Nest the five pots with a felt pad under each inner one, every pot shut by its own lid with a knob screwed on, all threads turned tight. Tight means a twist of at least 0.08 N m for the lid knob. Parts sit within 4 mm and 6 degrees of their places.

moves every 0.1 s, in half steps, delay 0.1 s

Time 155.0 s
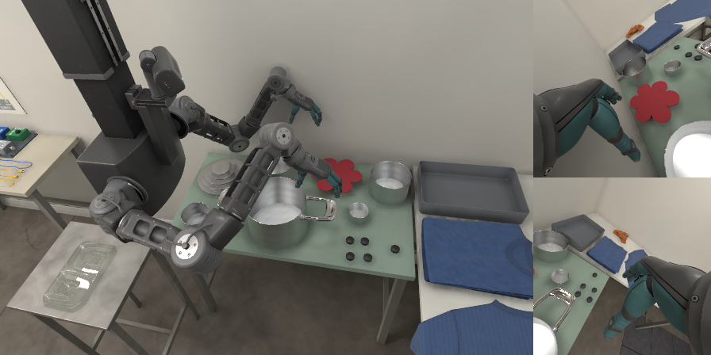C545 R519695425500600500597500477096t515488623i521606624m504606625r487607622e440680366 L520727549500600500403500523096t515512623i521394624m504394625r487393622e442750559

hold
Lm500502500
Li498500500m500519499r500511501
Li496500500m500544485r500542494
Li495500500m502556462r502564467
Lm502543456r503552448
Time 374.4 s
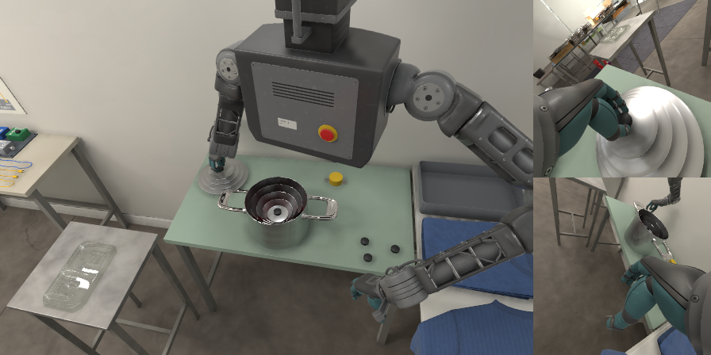C545 R546741352510599486446517583079t515500624i521593625m504594626r488594622e634649362 L418777545500600500573500568023t514472624i525435625m505434625r490458556e443692479

L503506497500630500500
L503506497498632499500
L503506497499632497500e398432444
L504506495499632497500t506467487
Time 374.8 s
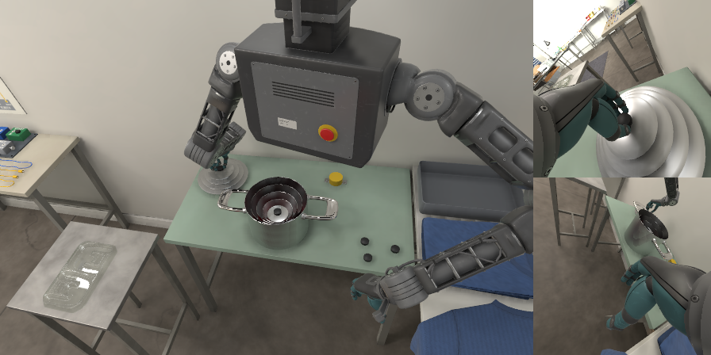C545 R546741352510599486446517583079t515500624i521593625m504594626r488594622e634649362 L418777545499600500599501486022t513472624i525436625m505434625r490457556e425682464

L504506495501632498500e395406485
L504506495501632498500
L502506494499632497500
L504506495499632497500e440422537
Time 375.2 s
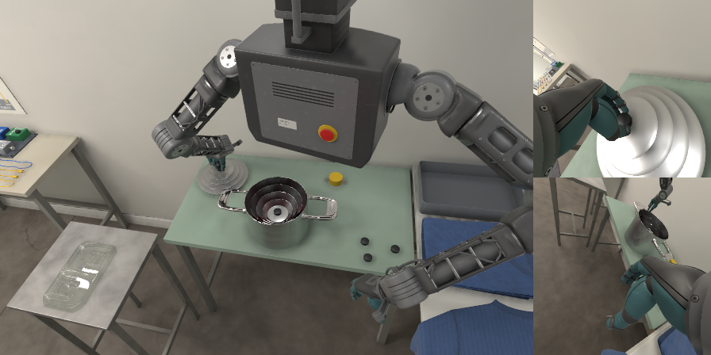C545 R545741352510599486446517583079t515500624i521593625m504594626r488594622e634649362 L418777545499600500551501414023t514472624i525436625m505434625r490457556e407663464

L503506497501632498500
L503506497501632498500
L502506494499630497500
L501506496499632497500
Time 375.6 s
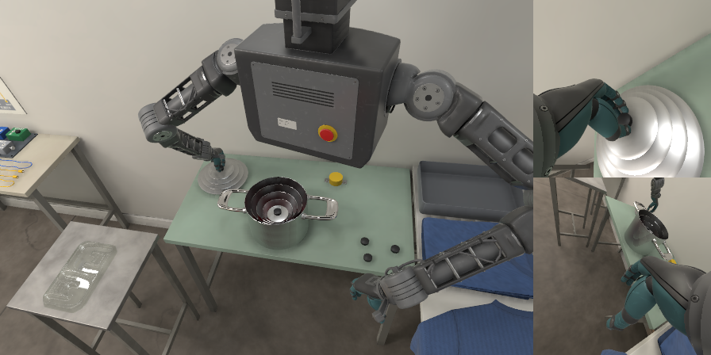C545 R545741352510599486446517583079t515500624i521593625m504594626r488594622e634649362 L418777546499600501464500407022t514472624i525436625m505434625r490457556e401656471

L501506496501632498500e517526560
L501506496501632498500
L501506496501632498500
L501506496498632499500
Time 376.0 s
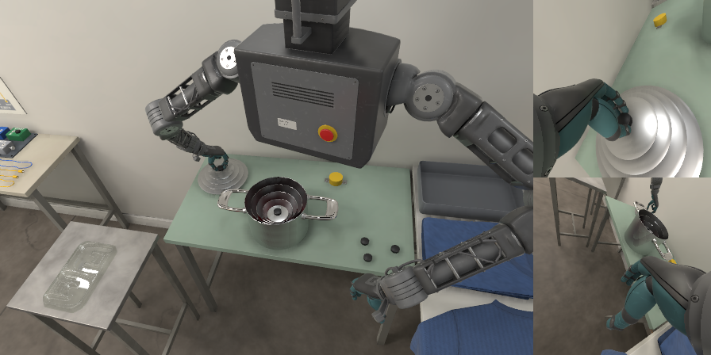C545 R545741352510599486446517583079t515500624i521593625m504594626r488594622e634649362 L417777546500600501405500470022t515472624i525436625m505434625r490457556e405660486

L501508496498632499500
L501506498498632499500
L501506498500632500500
L501506498500630500500
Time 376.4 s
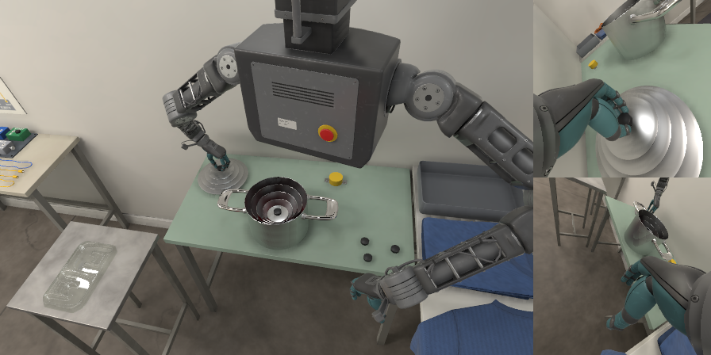C545 R545741352510599486446517583079t515500624i521593625m504594626r488594622e634649362 L417777546500600501417499556022t515472624i525435625m505434625r490457556e414664504

L501506498498622499500t503474491i497513496m501512495
L501504498498582499500t501491498i499504499m500504499
L501502496498536499500t500501500i500499500m500499500
Lt500503500i500497500m499497500
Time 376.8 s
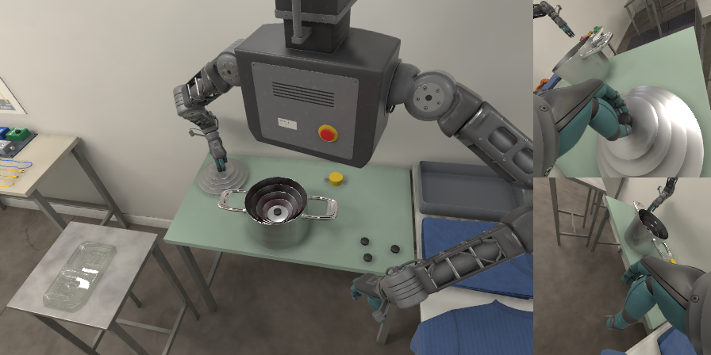C545 R546741352510599486446517583079t515500624i521593625m504594626r488594622e634649362 L417776546500600500461500592025t515474624i524434625m505433625r490457556e418664510

L501500498500494500500t500504500i500495500m500495500
L501500498500452500500t500508500i500491500m500491500r500502504
L501500498499404502500t500508500i500493500m501494500r500501505e482504463
L499502497499376502500t500504500m501497500r500501505
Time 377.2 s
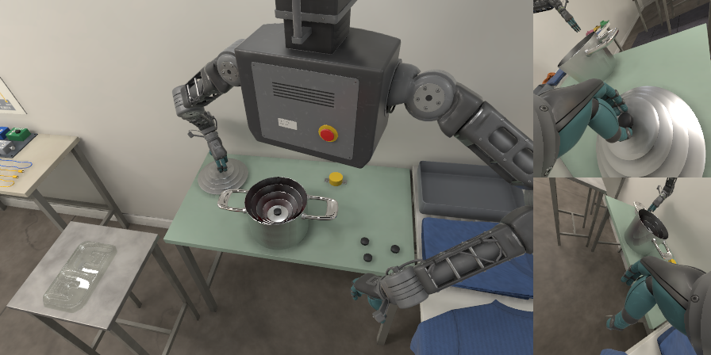C545 R546741352510599486446517583079t515500624i521593625m504594626r488594622e634649362 L418776546500600500435500576040t515481624i525426625m505425625r490459559e416664507

L501502496499370502500i499499500r500501506
L501500498500370500500t500499500r500501505
L500498500500368500500t500499500
L501500498500368500500r500500502
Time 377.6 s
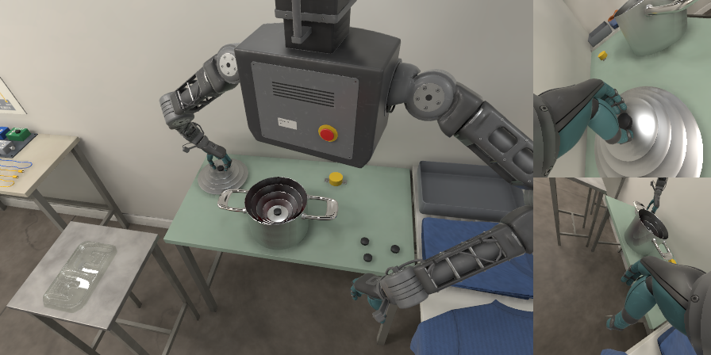C545 R546741352510599486446517583079t515500624i521593625m504594626r488594622e634649362 L418777545499600500400499497042t515482624i524425625m506425625r490460565e407661492

L501500498500368500500e464478396
L501498498500370500500
L502498501502370501500
L502498501501370503500
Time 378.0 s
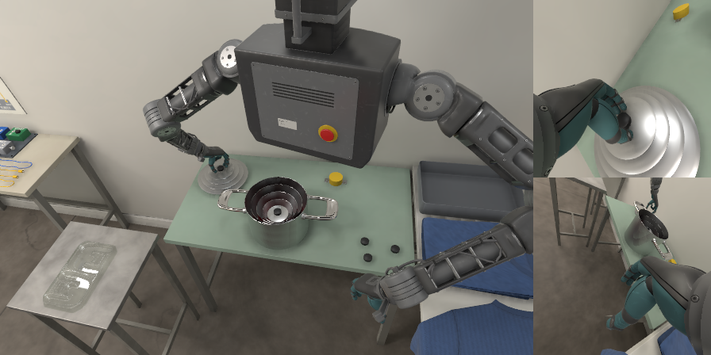C545 R546741352510599486446517583079t515500624i521593625m504594626r488594622e634649362 L418777545500600500440500420041t515482624i524425625m506425625r490460566e401657474

L502500501499368502500
L503500499500370500500
L502500501501370503500e526538466
L503502499499370502500
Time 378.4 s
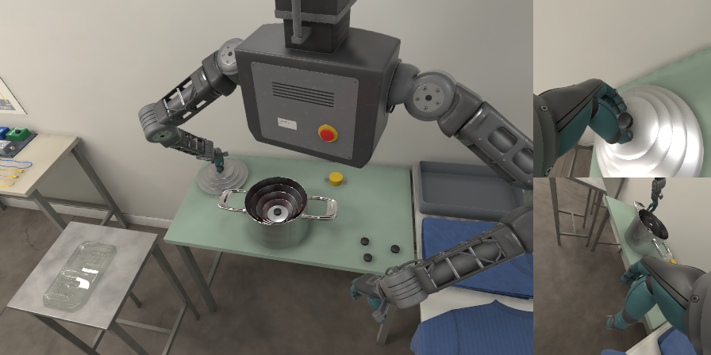C545 R546741352510599486446517583079t515500624i521593625m504594626r488594622e634649362 L417777545500600500526500403041t515481624i524425625m506425625r490460566e403658467

L504500501499370502500e565584466
L504500501499370502500
L504500501499370502500e595598497
L504500501499370502500
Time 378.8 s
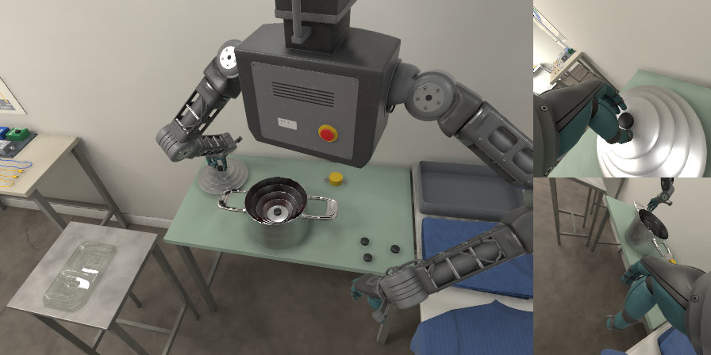C545 R546741352510599486446517583079t515500624i521593625m504594626r488594622e634649362 L418777545500600501592500460041t515481624i524425625m506425625r490460566e418675462

L501500503499370502500e604582544
L501500503497370501500
L503500503497378501500
L504500501497420501500
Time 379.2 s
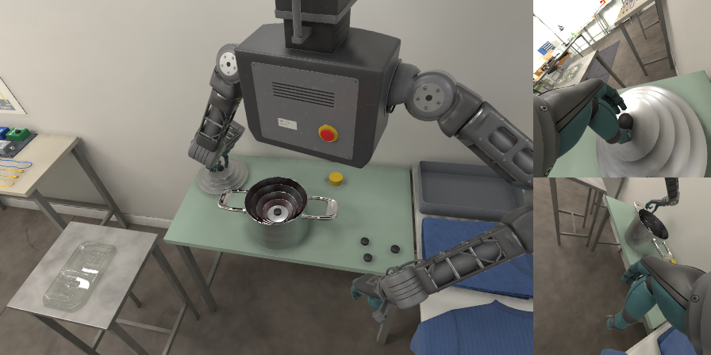C545 R546741352510599486446517583079t515500624i521593625m504594626r488594622e634649362 L418777545500600500589500545041t515481624i524425625m506425625r490460566e437689473

L504500499499466502500
hold
L500500500500500500500
hold
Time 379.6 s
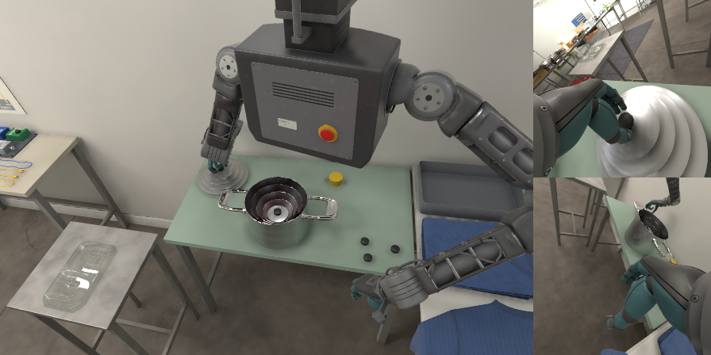C545 R546741352510599486446517583079t515500624i521593625m504594626r488594622e634649362 L418777544500600500581500558041t515481624i524425625m506425625r490460566e440691476

hold
L497498501500450500500e520506536
L497498501500408500500
L503498505500422500500
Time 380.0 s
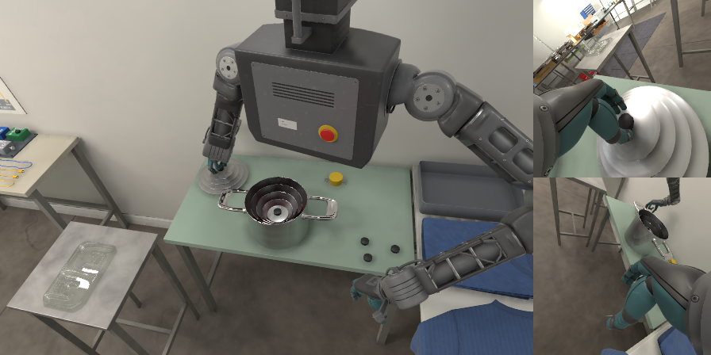C545 R546741352510599486446517583079t515500624i521593625m504594626r488594622e634649362 L418777545500600500561500580041t515481624i524425625m506425625r490460566e444692482

hold
hold
L500500500500500500500
hold
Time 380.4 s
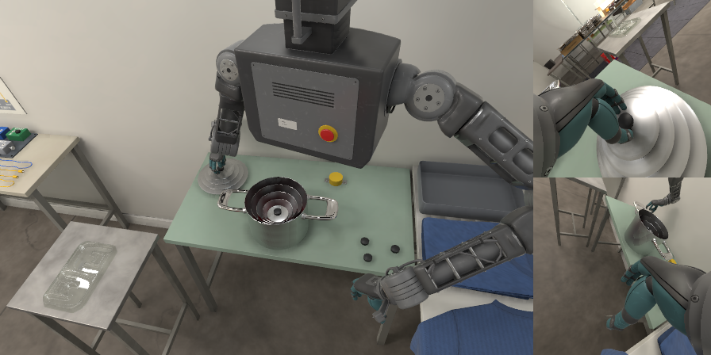C545 R546741352510599486446517583079t515500624i521593625m504594626r488594622e634649362 L419777544500600500549500587041t515481624i524425625m506425625r490460566e446692485

hold
hold
Lt500488500i500511500m500511500
L497498501
Lt500488500i500512500m500512500
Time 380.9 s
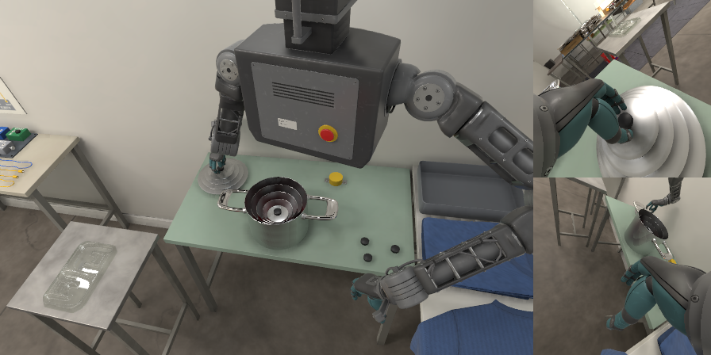C545 R546741352510599486446517583079t515500624i521593625m504594626r488594622e634649362 L419777544500600500548500587031t515476624i524430625m506430625r490460566e446692485

L497500501t501498499i500500499m500500499
Lt502485495i499505498m500505497r500500498
Lt503472489i498511495m500511494r500500497
L500502500t504467487i498516495m500515494
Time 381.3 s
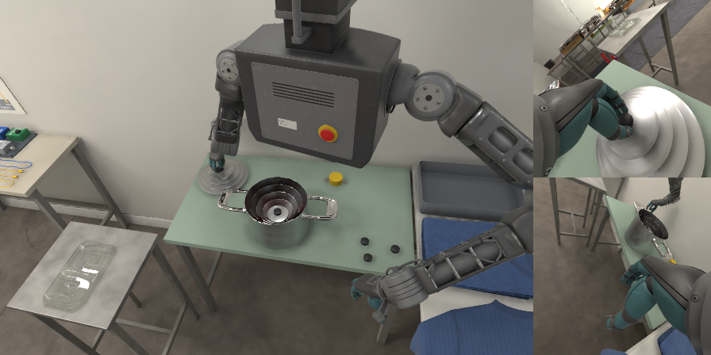C545 R546741352510599486446517583079t515500624i521593625m504594626r488594622e634649362 L418777545500600500548500587024t515473624i524433625m506433625r490460565e446692485

L500504500500508500500t503470488m500515494r500500497
L500504500500550500500t503469487i497518494m499517493r500500497
L500504500500596500500m499517493
L503506497500624500500r500500497e430474417
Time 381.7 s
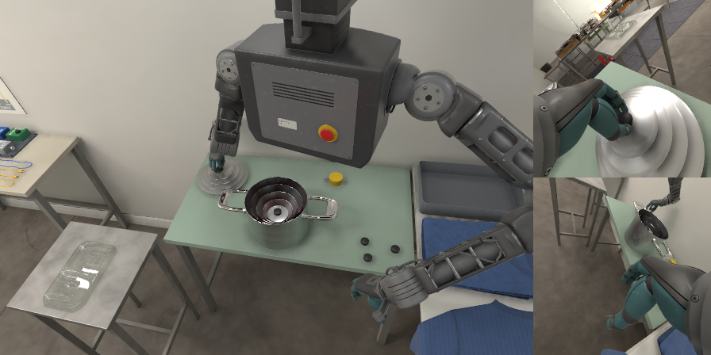C545 R546741352510599486446517583079t515500624i521593625m504594626r488594622e634649362 L418777545500600500566500575022t515471624i524433625m505434625r490460561e442691479

L505506497501630498500
L505504497501632498500e403444429
L505504497501632498500r500499498
L505504497501630498500e396418465
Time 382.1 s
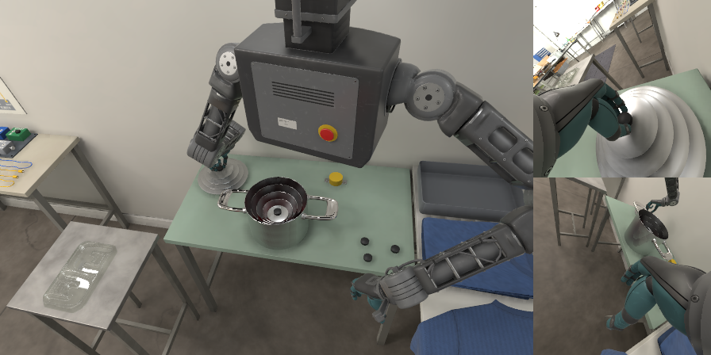C545 R546741352510599486446517583079t515500624i521593625m504594626r488594622e634649362 L418777545499600500600501497022t515471624i524433625m505434625r490460559e424681465

L505504497501630498500
L505506497501632498500r500499498e408404511
L506506496499632497500
L504504495499630497500
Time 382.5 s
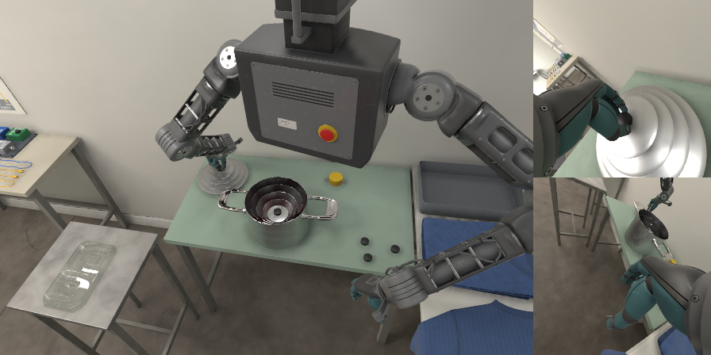C545 R545741352510599486446517583079t515500624i521593625m504594626r488594622e634649362 L418777546499600501560501420022t515471624i524433625m505434625r490458557e406663465

L504504495499630497500
L504506495499632497500
L501504496499632497500
L501504496501632498500e510520535
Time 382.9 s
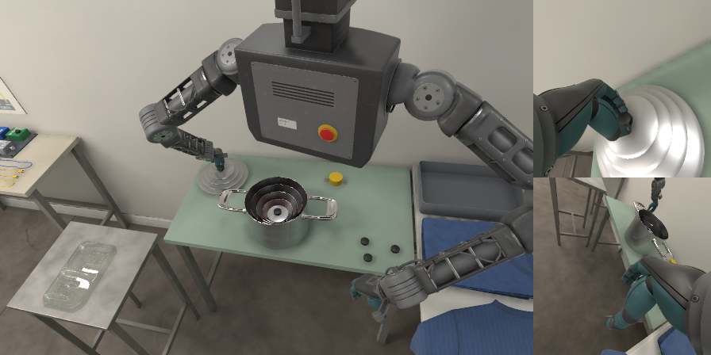C545 R545741352510599486446517583079t515500624i521593625m504594626r488594622e634649362 L418777546499600500475500403022t518471624i523433625m505435624r490458556e401656472

L499506496501632498500t498469487m501514494r500499500
L499506496499632497500
L497506497499632497500
L497506497500632500500t495469487
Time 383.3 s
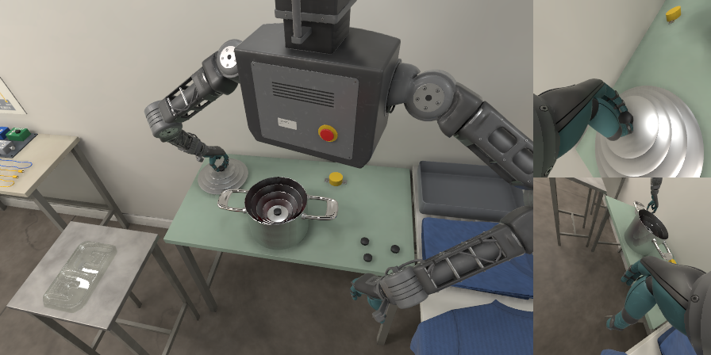C545 R545741352510599486446517583079t515500624i521593625m504594626r488594622e634649362 L418777546500600500409500459022t520472624i523433625m506435624r490457556e405661486

L496506499500632500500
L498506499500632500500
L500504500500632500500
L500504500500632500500t494469487m500513495
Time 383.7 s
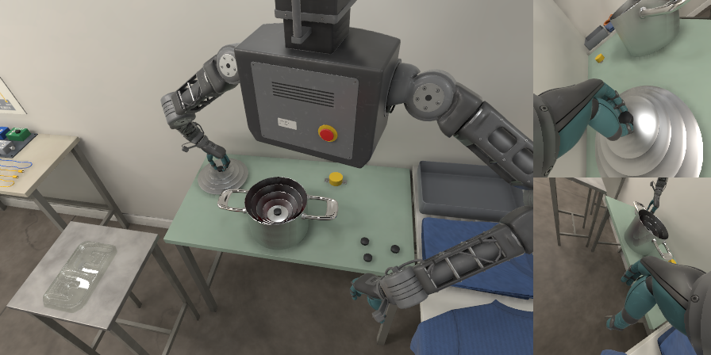C545 R545741352510599486446517583079t515500624i521593625m504594626r488594622e634649362 L417777546500600501411500545022t519472624i523433625m506435624r490457556e414664503

L500504500498624499500t497476492i499514496m500510496
L499502502498582499500t499492498i500505499m500504499
L501502498498536499500t503501500i500499500m500500499
L501500498500508500500t503503500i499496500m500498500
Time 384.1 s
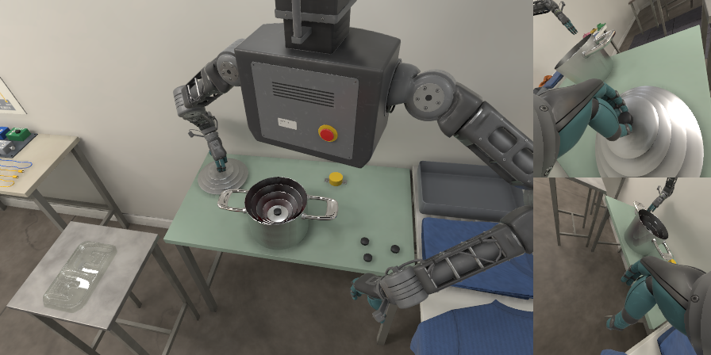C545 R546741352510599486446517583079t515500624i521593625m504594626r488594622e634649362 L417777546500600500460500592024t517473624i524433625m506434625r490457556e418665510

L501500498500494500500t502504500i499494500m500496500
L501500498500452500500t499509500i499491500m500491500r500502504
L501500498499404502500t497508500i500495500m500493500r500501505e482506465
L501500498499376502500t497504500i500498500r500501505
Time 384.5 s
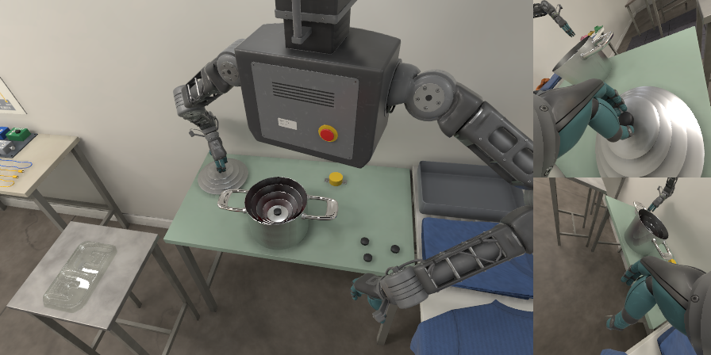C545 R546741352510599486446517583079t515500624i521593625m504594626r488594622e634649362 L417777546500600500443500582037t519479624i523425625m506428625r490458558e416665507

L501500498500370500500t497500500r500501506
L500500500500370500500
L500500500500368500500r500501504
L502500501500368500500e455476399
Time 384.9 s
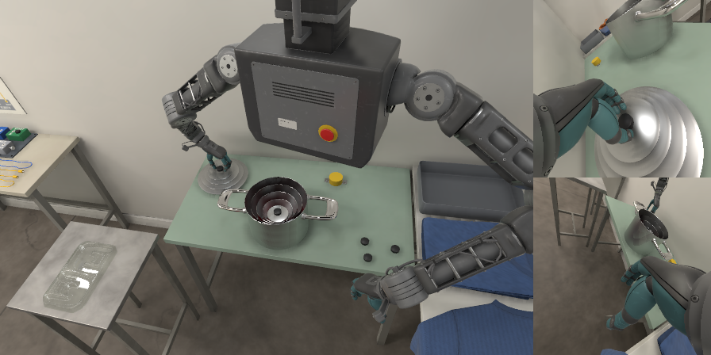C545 R546741352510599486446517583079t515500624i521593625m504594626r488594622e634649362 L418777545500600500400500508041t515481624i523425625m506425625r490459564e407662492

L503498499500368500500
L502498501500370500500
L500498500501370503500
L501500503501368503500
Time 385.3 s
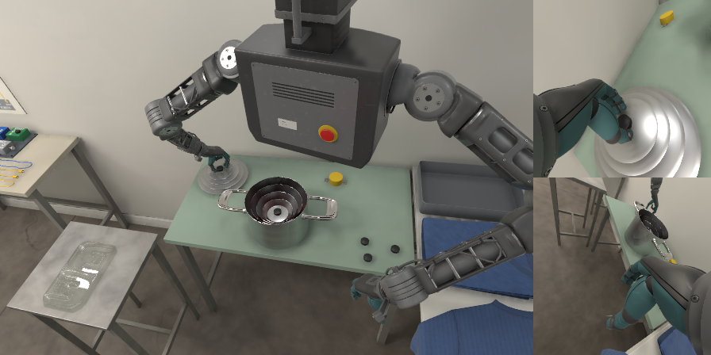C545 R546741352510599486446517583079t515500624i521593625m504594626r488594622e634649362 L418777545500600499431500427041t515481624i523425625m506425625r490460566e401657475

L502498501502368501500
L504500501500370500500
L503500499499370502500e522534476
L502500501499370502500
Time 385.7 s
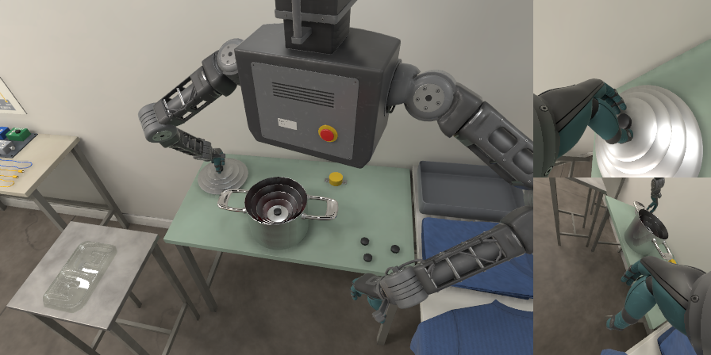C545 R546741352510599486446517583079t515500624i521593625m504594626r488594622e634649362 L418777545500600500514500401041t515481624i523425625m506425625r490460566e402658468

L502500501499370502500e563582468
L504502501499370502500
L503500503499370502500e593598498
L503500503499370502500
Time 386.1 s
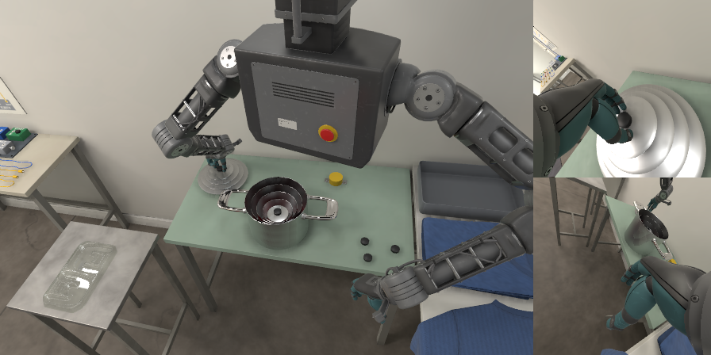C545 R546741352510599486446517583079t515500624i521593625m504594626r488594622e634649362 L418777545500600501586500450041t515481624i523425625m506425625r490460566e417675463

L501498503499370502500e602580543
L501498503499370502500
L501498503497370501500
L501500503498368499500
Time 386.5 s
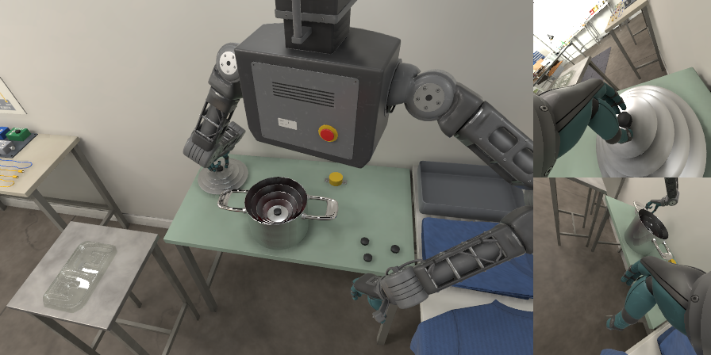C545 R546741352510599486446517583079t515500624i521593625m504594626r488594622e634649362 L418777545500600501593500536041t515481624i523425625m506425625r490460566e437689473

L501500503500376500500e567522587
L502500501499420502500
L503498499497468501500
hold
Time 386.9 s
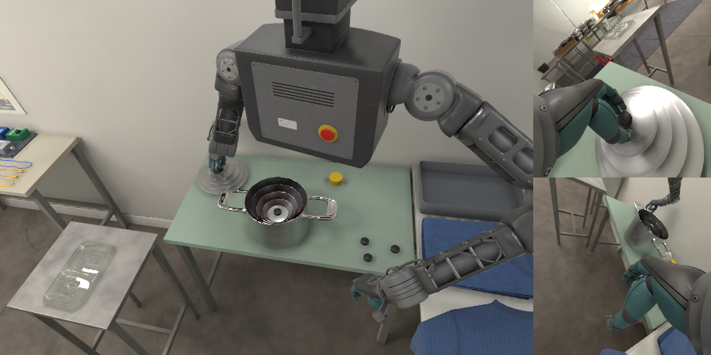C545 R546741352510599486446517583079t515500624i521593625m504594626r488594622e634649362 L418777545500600501549500587041t515481624i523425625m506425625r490460566e445692485

hold
L499500502
hold
hold
hold
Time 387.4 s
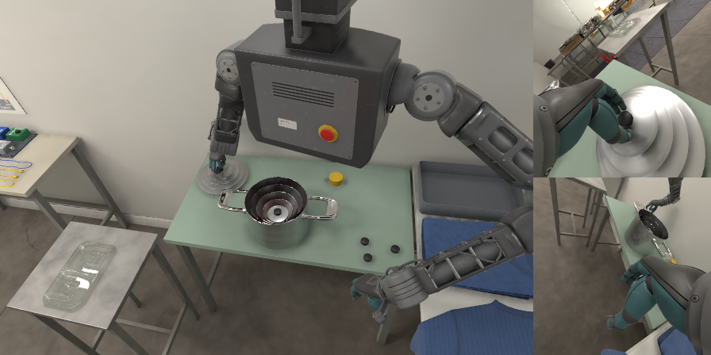C545 R546741352510599486446517583079t515500624i521593625m504594626r488594622e634649362 L418777545500600500549500587041t515481624i523425625m506425625r490460566e445692485

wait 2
L496500499
L495500496t500495500i500505500m500505500
L495500496t500489500i500511500m500511500
L498498499t500489500i500511500
Lt500490500i500511500m500511500
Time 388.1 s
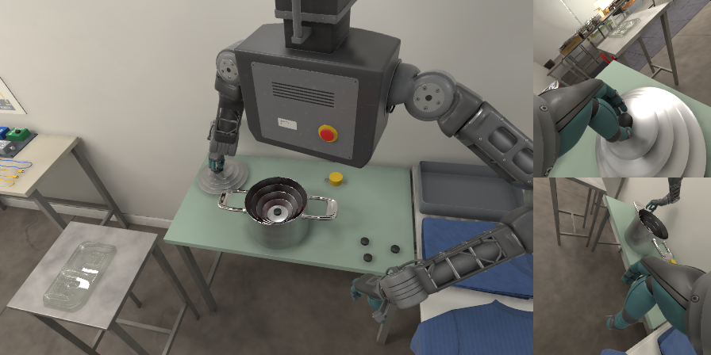C545 R546741352510599486446517583079t515500624i521593625m504594626r488594622e634649362 L418777544500600500549500587026t515474624i523433625m506433625r490460566e445692485

Lt500496499i500501499m500501499
L500500500t502482494i499506497m500506496r500500498
Lt503469487i498511495m500511493r500500497
Lt503468486i498514495m500514493
